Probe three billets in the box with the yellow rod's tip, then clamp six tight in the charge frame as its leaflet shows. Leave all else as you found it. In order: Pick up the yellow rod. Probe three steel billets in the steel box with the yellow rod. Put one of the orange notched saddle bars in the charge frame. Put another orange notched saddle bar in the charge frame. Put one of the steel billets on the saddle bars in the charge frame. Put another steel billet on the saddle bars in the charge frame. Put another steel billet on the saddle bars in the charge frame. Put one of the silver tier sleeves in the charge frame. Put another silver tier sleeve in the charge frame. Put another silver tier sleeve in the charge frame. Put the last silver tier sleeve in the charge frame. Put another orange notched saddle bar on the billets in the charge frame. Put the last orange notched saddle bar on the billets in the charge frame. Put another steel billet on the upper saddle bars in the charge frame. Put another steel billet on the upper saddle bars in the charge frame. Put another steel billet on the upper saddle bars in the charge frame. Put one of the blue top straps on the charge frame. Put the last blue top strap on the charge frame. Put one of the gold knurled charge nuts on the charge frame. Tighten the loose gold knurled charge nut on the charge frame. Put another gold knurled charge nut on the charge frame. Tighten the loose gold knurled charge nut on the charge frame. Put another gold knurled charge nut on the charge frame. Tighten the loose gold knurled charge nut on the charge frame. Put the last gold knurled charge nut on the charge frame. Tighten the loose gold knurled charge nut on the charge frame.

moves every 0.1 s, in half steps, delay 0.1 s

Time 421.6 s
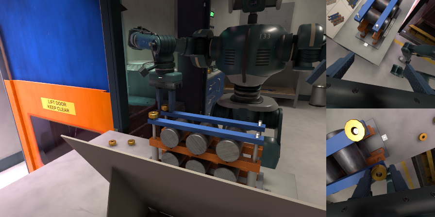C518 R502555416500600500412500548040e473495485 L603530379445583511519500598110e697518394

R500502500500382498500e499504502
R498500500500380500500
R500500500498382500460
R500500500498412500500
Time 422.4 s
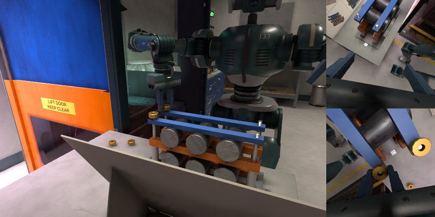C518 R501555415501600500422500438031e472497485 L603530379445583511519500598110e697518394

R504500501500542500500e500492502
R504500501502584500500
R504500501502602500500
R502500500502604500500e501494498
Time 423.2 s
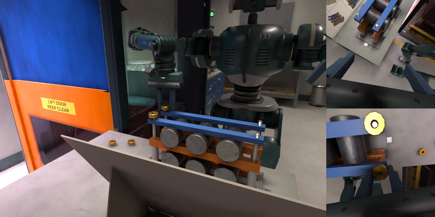C518 R502555416500600500411500545031e473495485 L603530379445583511519500598110e697518394

R496500501502604500500
R496500501502604500500e502492500
R494500501502604500500
R498500500500484500500
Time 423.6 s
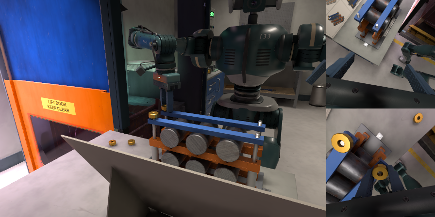C518 R502555415501600500473501596031e473493485 L603530379445583511519500598110e697518394

hold
hold
R500500502
hold
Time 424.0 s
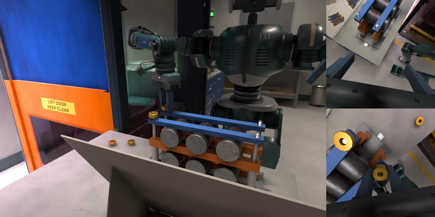C518 R502555415501600500450500587030e473494485 L603530379445583511519500598110e697518394

R500500502500502500500
R500500502500520500500
R500500502500540500500
R500500502500550500500
R500500502500554500500
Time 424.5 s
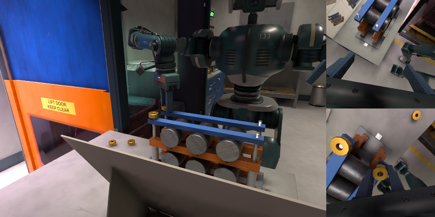C518 R502555415501600500471500596030e473494485 L603530379445583511519500598110e697518394

R500500502502556500500e500492502
R499500504502552500500
R497500503500538500500
hold
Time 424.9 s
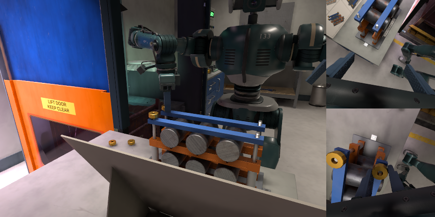C518 R503555415501600499501501600031e473493485 L603530379445583511519500598110e697518394

hold
hold
R500500500500500500500
hold
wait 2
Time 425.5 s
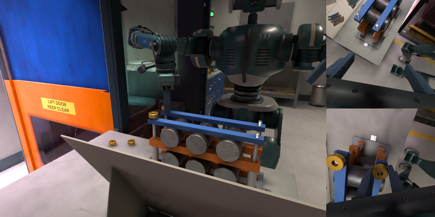C518 R503555415501600499502501600031e473493484 L603530379445583511519500598110e697518394

R500500500
hold
hold
hold
R500500500500500500511
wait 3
R497490503
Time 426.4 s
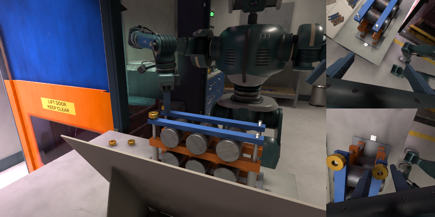C518 R503555415501600499502501600042e473493484 L603530379445583511519500598110e697518394

R486456512501500504500
R469430526498492509500
R440446556495474522500
R414486579491458531503
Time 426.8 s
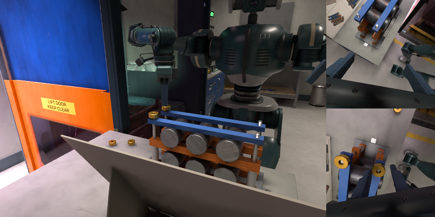C518 R498545419496600498498502600042e472490493 L603530379445583511519500598110e697518394

R413536581492456533500e484526611
R426574570495462530500
R440602556496468526500
R450614549495474520500
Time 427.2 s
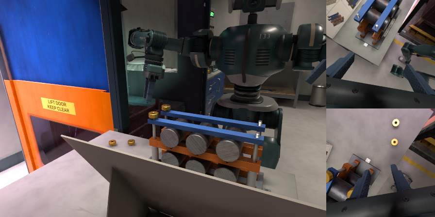C518 R481555434475596488468503595045e469498514 L603530379445583511519500598110e697518394

R455616544496476517500
R461610541496478517500
R467594533498482515500
R477570524498488511500
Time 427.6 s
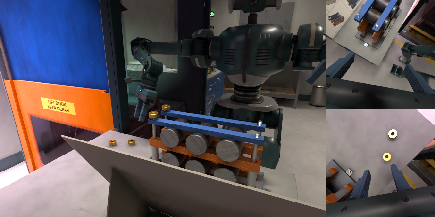C518 R472576442467592481453502588045e470506523 L603530379445583511519500598110e697518394

R487538514499494504500
R495512505499498502500
hold
R500500500500500500500
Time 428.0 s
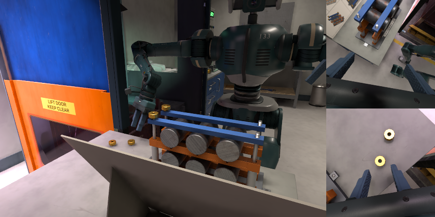C518 R469586445464590478448500585045e470508525 L603530379445583511519500598110e697518394

hold
hold
R489526490e492496477
R477552483
R474560480
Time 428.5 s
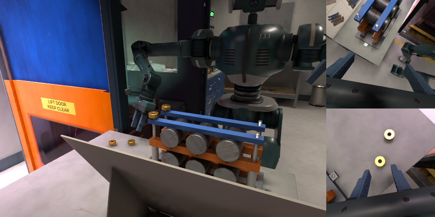C518 R467589444464590478448500585045e470508521 L603530379445583511519500598110e697518394

R478556485
R483542490
R488528495500500500460
R495514497500500500460
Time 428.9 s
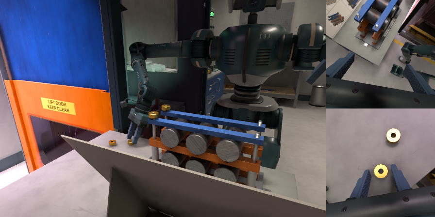C518 R463600441464591478448500585043e469511516 L603530379445583511519500598110e697518394

R500504498500500500461
hold
hold
hold
R500478500
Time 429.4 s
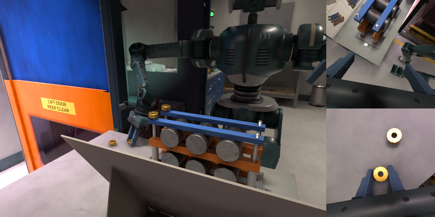C518 R462601441464591478448500585030e469511515 L603530379445583511519500598110e697518394

R502450500
R512418491498494500500
R523398484500488500500
R537384474500484500500
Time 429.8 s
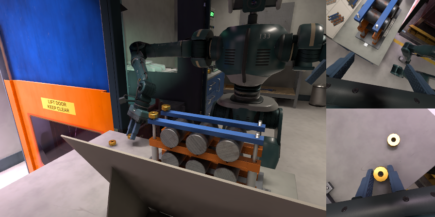C518 R464588440464590476445500584030e470507521 L603530379445583511519500598110e697518394

R546380468500480500500
R551380465500478500500
R555382462500476500500e499462480
R564390458500472500500
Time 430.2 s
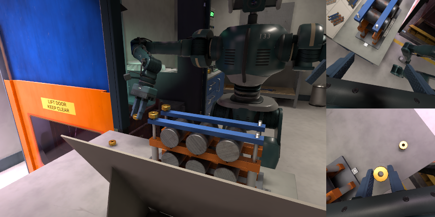C518 R474563434468590471434500575030e470502520 L603530379445583511519500598110e697518394

R576400450500468500500
R591424441500462500500
R603444434500454500500
R612468429500450500500e509460411
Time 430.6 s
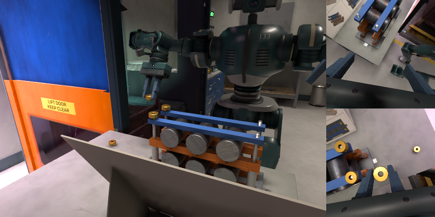C518 R492544423476590464417500555030e470493507 L603530379445583511519500598110e697518394

R618484428500450498500
R618496428500450498500
R618500428500448498500
R620502427498448499500e535488399
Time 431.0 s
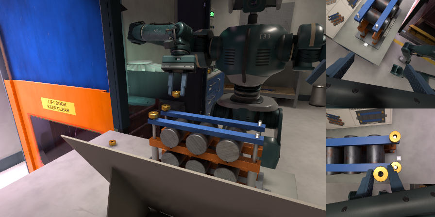C518 R517541408491591459402500521030e474488486 L603530379445583511519500598110e697518394

R620502427498450499500e543490399
R618506428498450500500e551498399
R619512430498448500500e555510404
R617516430500448498500e562518407
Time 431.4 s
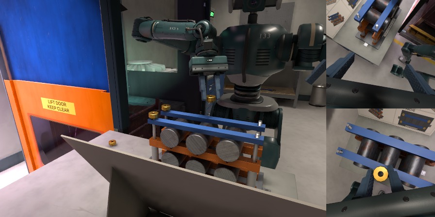C518 R542542393506591458401499484030e485487464 L603530379445583511519500598110e697518394

R611520434500452498500e563524414
R597520441498458499500e560526428
R575520455498468499500e551524446
R541512474498482500500
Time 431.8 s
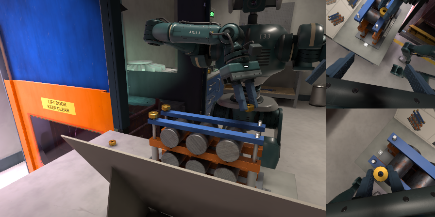C518 R565546380520591463412500452030e498492449 L603530379445583511519500598110e697518394

R512504491
hold
hold
hold
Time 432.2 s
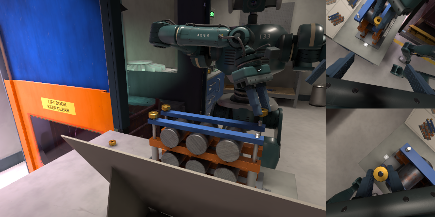C518 R568547378522591464415499448030e499492447 L603530379445583511519500598110e697518394

hold
R498500500
hold
R498500500
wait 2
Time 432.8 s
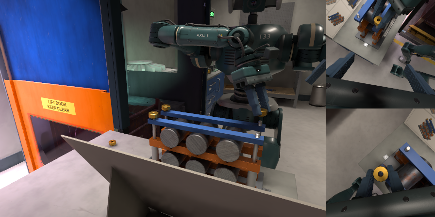C518 R568547378522591464415499448030e499492448 L603530379445583511519500598110e697518394

hold
R501508496
R501514494502500500500
R501516496
R500514498
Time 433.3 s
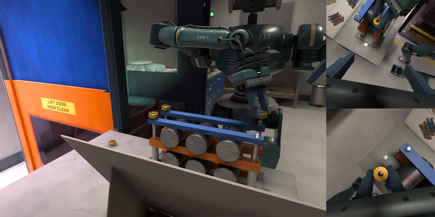C518 R568549377522591465415500448030e499494447 L603530379445583511519500598110e697518394

R500516500
R500516500
R500512500
hold
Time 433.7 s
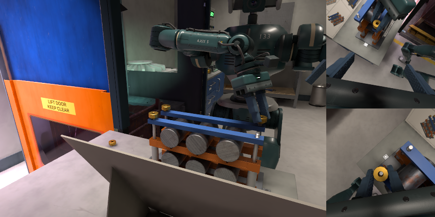C518 R568552378522591464415500448030e499495447 L603530379445583511519500598110e697518394

hold
R500500500
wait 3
R500500500500500500510
hold
hold
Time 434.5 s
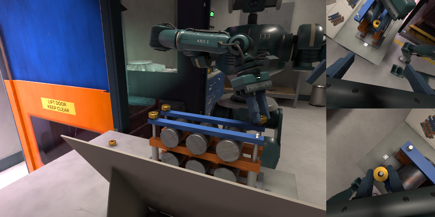C518 R568552378522591464415500448038e499495447 L603530379445583511519500598110e697518394

hold
R500502500503490503500
R500504502507464513500
R501506504512440524500
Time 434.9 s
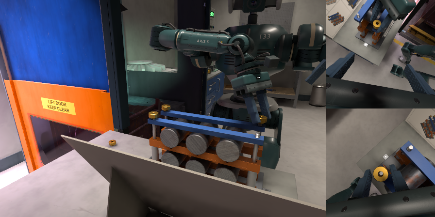C518 R568552378522592467418499443040e500496446 L603530379445583511519500598110e697518394

R501506506515424529500
R501504506516418531500
R499504506516418531500e553496471
R497504505515424529500
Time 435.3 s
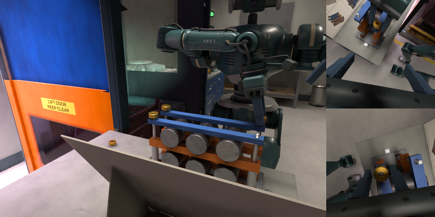C518 R568553379514598488461494408040e510496439 L603530379445583511519500598110e697518394

R497502503512436526500
R491500504509456518500
R476500510504478509500
R468500520e471490515
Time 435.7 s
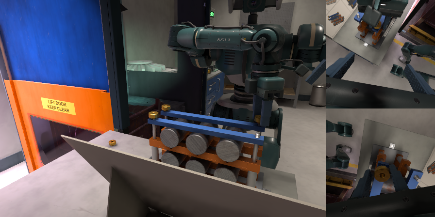C518 R567553380500600500502500400040e516496437 L603530379445583511519500598110e697518394

R471502532
R487500547
R508500550
R522500538
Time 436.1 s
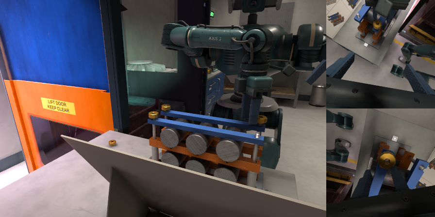C518 R561553386499600499502499400041e509494441 L603530379445583511519500598110e697518394

R537500524
R546500511
R549500500
R541500490
